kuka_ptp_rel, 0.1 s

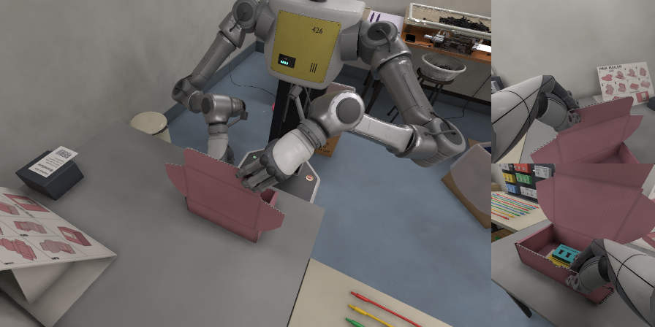R joints 31 32 -43 123 26 -76 68, 585 -40 851, -4 42 -91, 99 12 2, 0, tips 18 45 134, 25 59 135, 6 57 136, -11 55 131. L joints 59 47 -46 112 41 -58 82, 728 60 1069, 19 -57 -80, -97 1 -24, 0, tips 17 -43 134, 27 -57 136, 6 -56 134, -11 -54 132. Torso joints 674. Base. Camera 1051 182 1484, -63 -24 -74, -42 90 6

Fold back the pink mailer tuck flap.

L: PTP_REL {A1 -1.54, A2 -0.26, A3 0.19, A4 0.91, A5 -3.73, A6 1.07, A7 0.30}
